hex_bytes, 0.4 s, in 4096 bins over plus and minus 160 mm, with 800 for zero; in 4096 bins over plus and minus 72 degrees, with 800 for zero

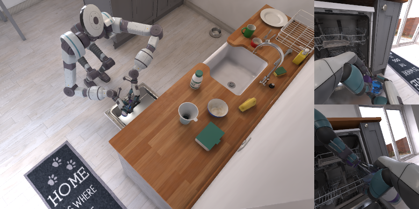R -147 1865 969, 84 49 -23, -1 -41 -91, 11, tips 24 42 151, 30 80 153, 5 66 152. L -146 1760 1011, -36 85 -39, -65 6 75, 21, tips 24 -35 153, 30 -78 155, 6 -76 154. Base. Camera 2147, 5 87 49, 100 -5 0

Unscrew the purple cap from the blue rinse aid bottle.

7FF80B80F7DF802806FFF7EB8028038008008008008008008067F080380880B77FF2F81A7737D67F685E7E08048187EE800800800
